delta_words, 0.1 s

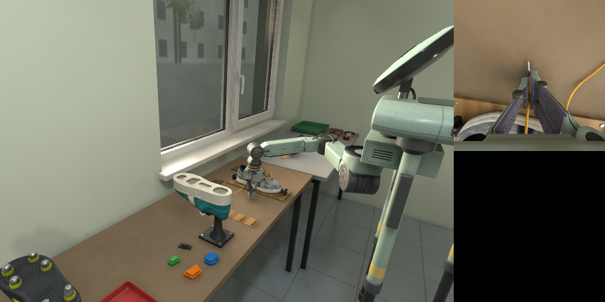R 152 663 1198, 0 100 0, -92 0 38, 1. Base. Camera 1439, 1 33 94, 100 -3 0

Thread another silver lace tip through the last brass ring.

R left 4 up 20 near 7 cw 1 tipleft 1 close 1 B500500500
